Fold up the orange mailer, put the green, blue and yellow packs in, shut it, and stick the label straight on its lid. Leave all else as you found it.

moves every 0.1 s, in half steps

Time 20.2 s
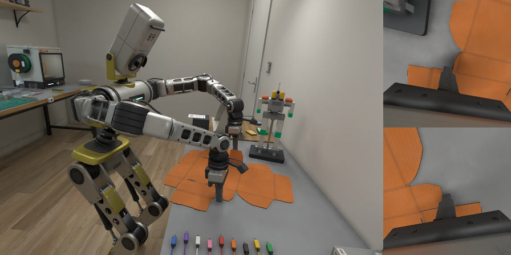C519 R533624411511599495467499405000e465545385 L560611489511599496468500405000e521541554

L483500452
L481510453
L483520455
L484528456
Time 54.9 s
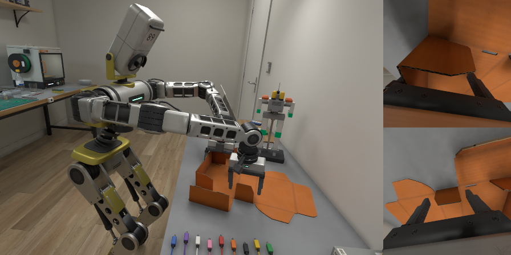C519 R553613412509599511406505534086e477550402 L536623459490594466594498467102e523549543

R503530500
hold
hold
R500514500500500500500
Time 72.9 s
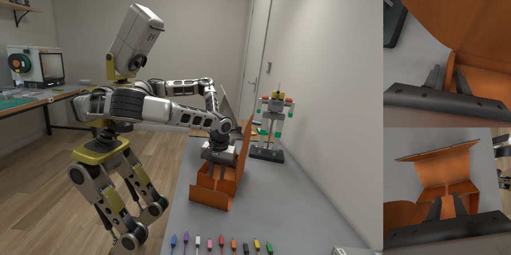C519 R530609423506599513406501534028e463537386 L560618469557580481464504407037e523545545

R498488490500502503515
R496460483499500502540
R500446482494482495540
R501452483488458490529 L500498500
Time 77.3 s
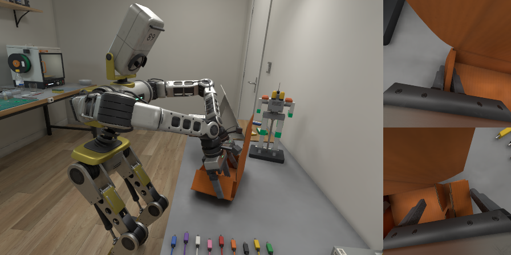C519 R536612414536593499468511406108e457540379 L559620468554581478463499407014e523547546

R491538480515494494500
R496548492511496496500
R503534505
R507508514
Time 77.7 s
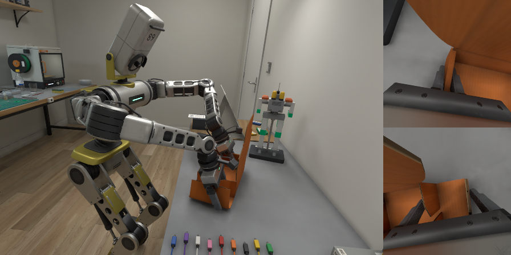C519 R535620412539592507471520406107e454545376 L559620468554581478463500407014e523547546

R509476515505498494500
R507452516511494486500
R508442522515490481500
R508444528515488481500
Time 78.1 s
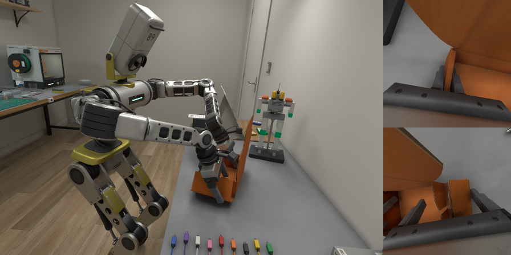C519 R536612414546588514476527407108e450544373 L559620468554581478463500407014e523547546

R509448536517488480500
R510454542515490479500
R507468542512490479500e485496493
R504482542509490479500
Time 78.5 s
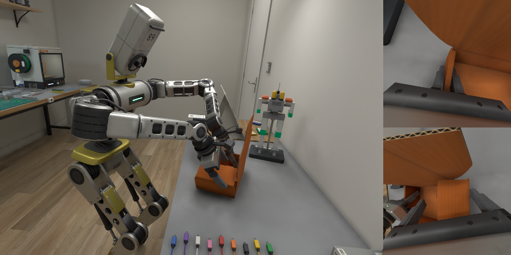C519 R537602423557578526488540409108e446544371 L559620468554581478463499407014e523547546

R506492536506494487500
R509500530
R508502519
hold
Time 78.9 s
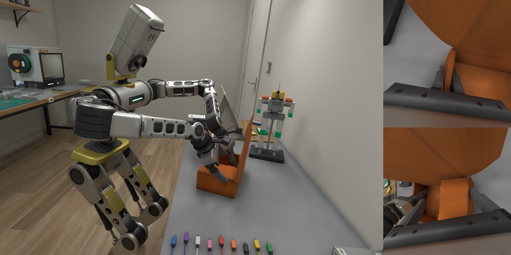C519 R538601429561573530493542410107e447544372 L559620468554581478463500407014e523547546

R503502500
hold
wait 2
R503502500
R506504499
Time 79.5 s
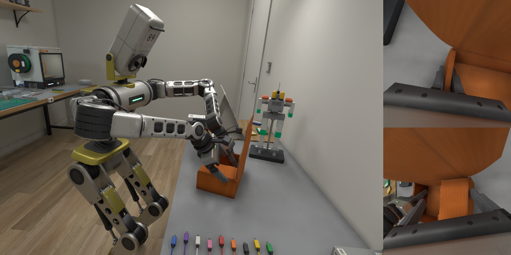C519 R538601429561573530493542410107e447544372 L559620468554581478463500407014e523547546

hold
hold
hold
R502512476503498500460
R503522456503496500460
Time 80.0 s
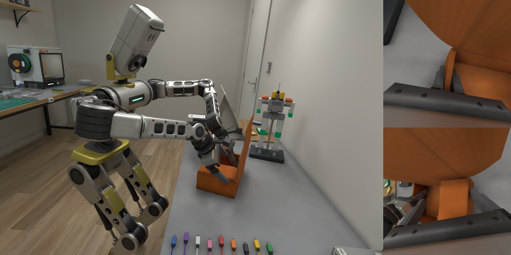C519 R539602427561573530493543410106e447545372 L559620468554581478463500407014e523547546

R502522466499498502460
R503516490493504502473
R506518499482512506500
R506522499473518511492
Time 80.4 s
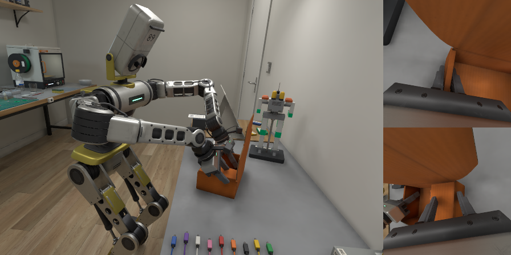C519 R539606422560576524490537408048e447545372 L559620468554581478463500407014e523547546

R507524495467522515500
R505526497464524515489
R504526493466522513500
R502526494473518511490
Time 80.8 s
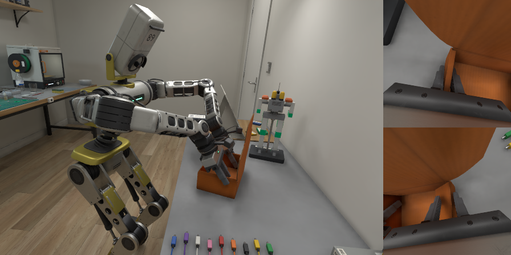C519 R540610421554584493471510405030e458541380 L560620468554581479464500407014e523547546

R500522490482514509492
R499522494491508505500
R501534493
R500544490496500502500e509514505
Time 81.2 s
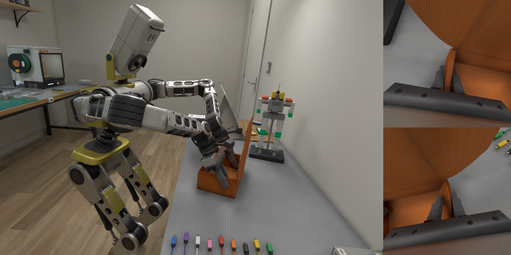C519 R540614420551584481464501407023e463541384 L560620469554581479464500407014e523547546

R500540482486500499500
R500528474474500497500
R499520476473502501500
R499518479478502505500
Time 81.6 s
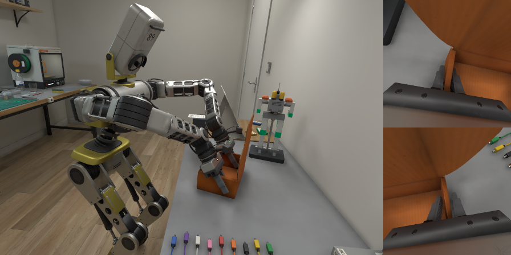C519 R540619417552580471465489407023e466542387 L560620468554581479464500407014e523547546

R498522480482502506500
R497528482484502507500
R497530482482502509503
R498530480481502508500
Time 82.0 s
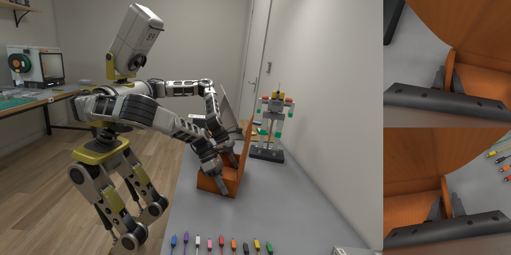C519 R539619416549579463466478409024e469542391 L560620468554581479464500407014e523547546

R497524479479502506500
R496522476476502507497
R495522475475504508500
R494522472475504508500
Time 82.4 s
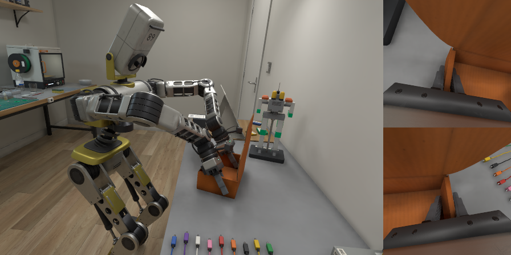C519 R539619416546576453469464412029e472542396 L560620469554581478464499407014e523547546

R494524472481504505500
hold
R496530476496506502500
R497536479504506498500
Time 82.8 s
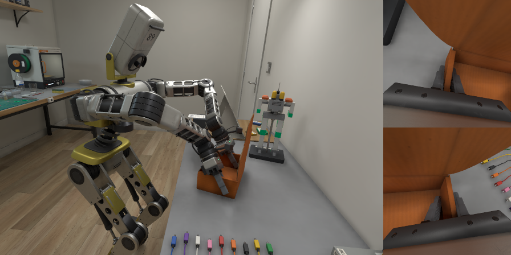C519 R539619416546575451469462413031e473542396 L560620468554581478464499407014e523547546

R497540482508506496490
R498542483511502496500 L502520501503500497516
R499544486511500496504 L506512508515500491500
R499546486508500496500 L510506513526498485508
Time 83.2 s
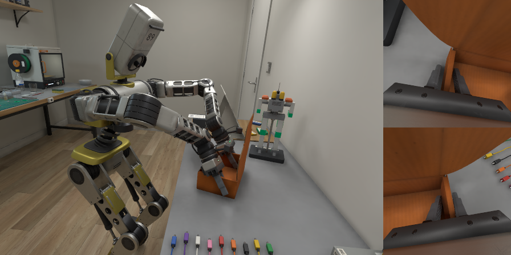C519 R539620416547578458465472410026e471542393 L560620469555581482463504407030e523546544

R499546486503498497508 L508514512521498487500
L505524507514500493500
L505526504
L503526503503500497500
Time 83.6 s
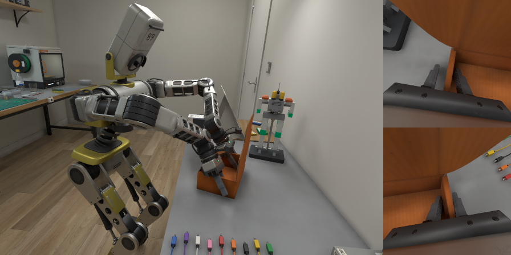C519 R539620416546579459465474410026e471543393 L560620471559580491465516408037e523545540

L504524501
hold
hold
R502542488506498492511 L504532501
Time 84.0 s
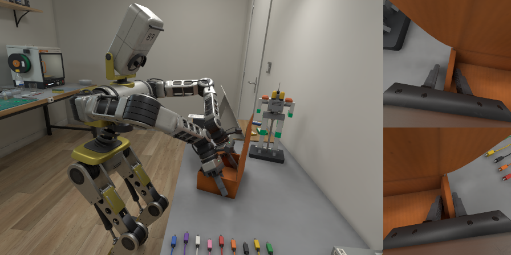C519 R539620416546579459465474410026e471543393 L560620471559580491465516408037e523545540

R502542491515498489500 L504540501
R503542490510498490500 L505542504
R500536487505498494500 L504538501500500497500
R502510491513498490500 L503514497487500500500
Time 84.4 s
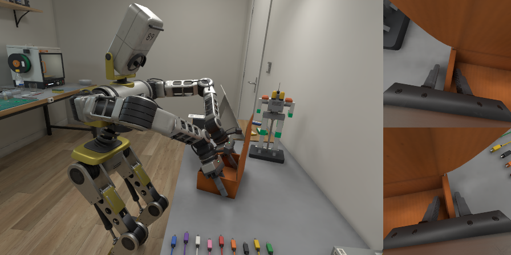C519 R540621417548581467464483408037e469544390 L560620471558581491464516408037e523546540

R505486497523498485500 L502490491476500504500
R505480494516498484500 L502484491480500499500
R504488498506496489500 L504488495491500495500
hold
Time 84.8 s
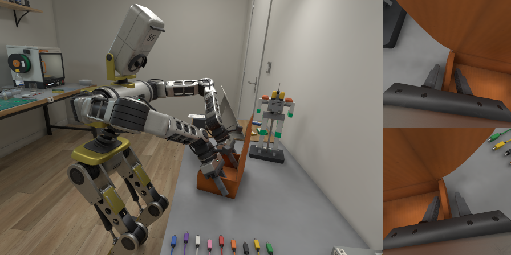C519 R540618417554581476464496407037e464543385 L560618469556581482464504407037e523545545

hold
R500502500501500498500
hold
L497502500
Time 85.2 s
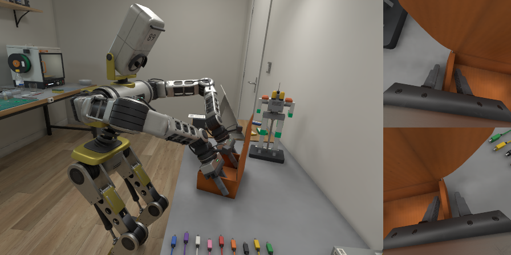C519 R540618417555580476464497407037e463543384 L560618469557580481464504407037e523545545

L496502502
hold
hold
hold
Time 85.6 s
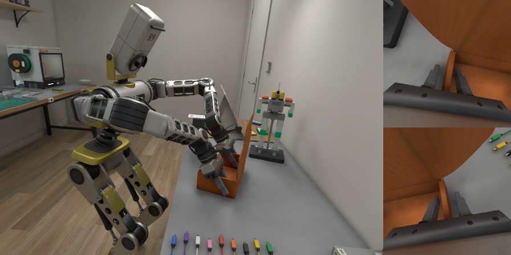C519 R540618417555580476464497407037e463543384 L560618469557580481464504407037e523545545

R501502514506500508500 L492502491500500510500
R502504525513500513500 L484502482499498517500
R504502524 L485502480500500513500
R502502520503500503500 L490502490499500504500
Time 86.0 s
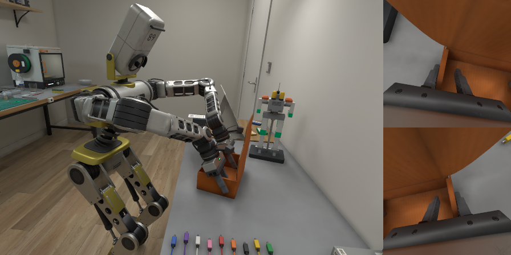C519 R541618421550585481464500407038e465543386 L557618466550585481464501407038e523545543

R496502530 L490502515
R491502549 L485502540
R483502571500498500500e526494532 L480502562e493488559
R478502586e532494542 L476502576499500502500
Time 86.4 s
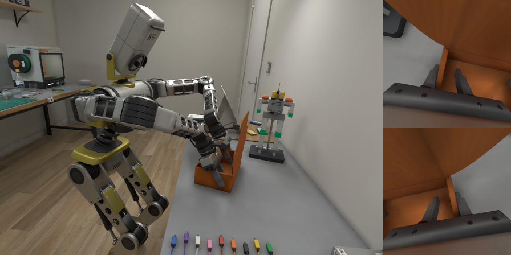C519 R538619432549585481464500407038e469543390 L554618477550585481465500406038e522544551

R479502592 L474502582499498502500
R479502592 L473502584
R477502590503496500500 L473502584
R477502590 L474502582
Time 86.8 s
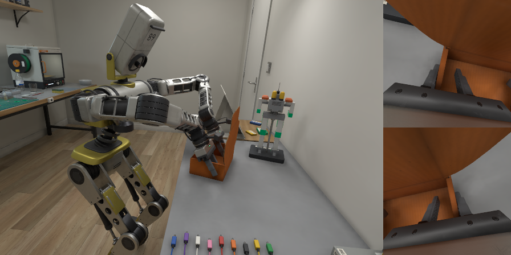C519 R533618451550585482466500406038e476543400 L549618496550585482466500406038e517543570

R480502584500498500500 L476502576
R482502576 L478502567500498500500
R486502561 L482502550
R490502544 L486502535
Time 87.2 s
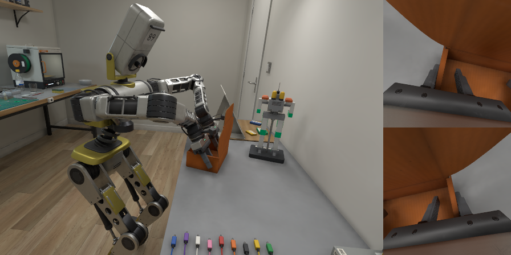C519 R529619465550585481466499406039e481544411 L545618510551584482467500406039e509545585

R493502521 L494502523
R494502501 L500502516e486514520
R495500488 L506502515
R494500485 L506500515
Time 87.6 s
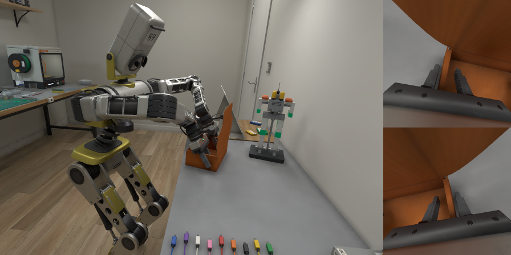C519 R528619465550585482466500406037e481544411 L545619514550585482466500406037e505547590

R498500490 L502500510
L502500504
hold
L500500500
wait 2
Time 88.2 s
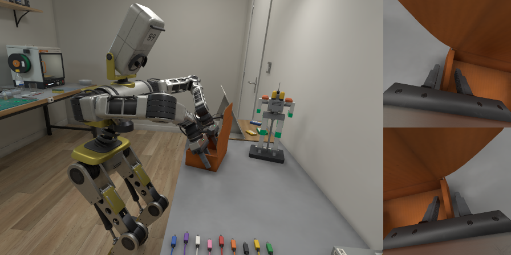C519 R528619464550585482466500406037e480543410 L545619514550585482467500406037e504547591

R497500500
R497498500 L500498500
hold
L501500498
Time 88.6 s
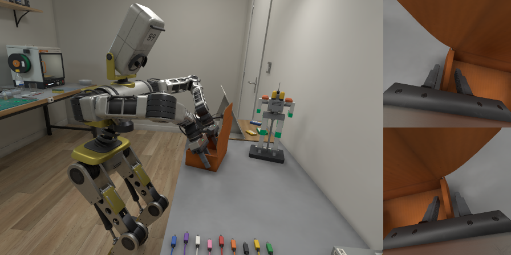C519 R528618464550585482466500406037e480543410 L545618514550585482467500406037e504547591

hold
L500500500
R497490500 L496482502
R496472502 L492452504
